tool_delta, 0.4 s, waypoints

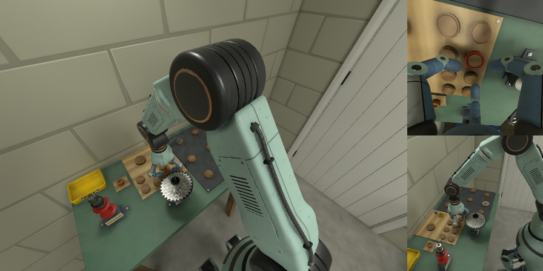R -163 595 374, 1 100 0, 34 -1 -94, 47, tips 0 -32 133, 27 16 133, -27 16 133. Base. Camera 645, 0 71 70, 100 0 0

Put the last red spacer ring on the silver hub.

R499499541501499495501t500499500i500501500m500500500
